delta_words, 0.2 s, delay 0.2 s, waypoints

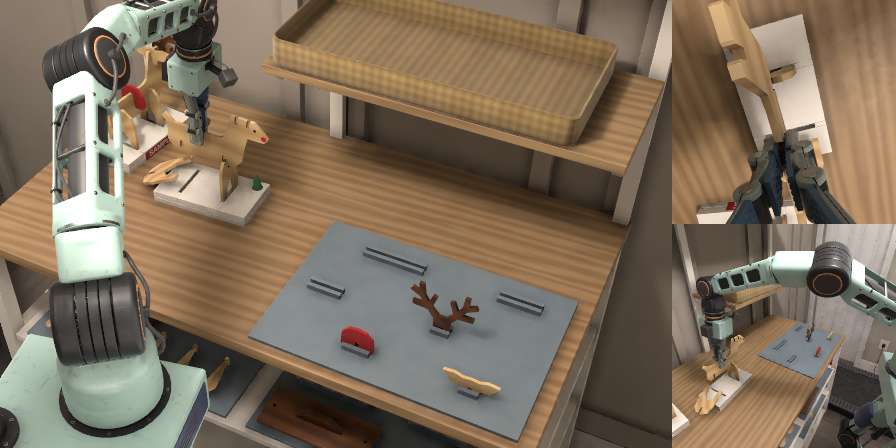R -255 1111 1504, -5 100 4, -40 2 -92, 5. Base. Camera 2085, 0 67 75, 100 0 0

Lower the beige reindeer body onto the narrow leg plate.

R left 1 up 7 near 1 tipaway 0 close 5 B499500500
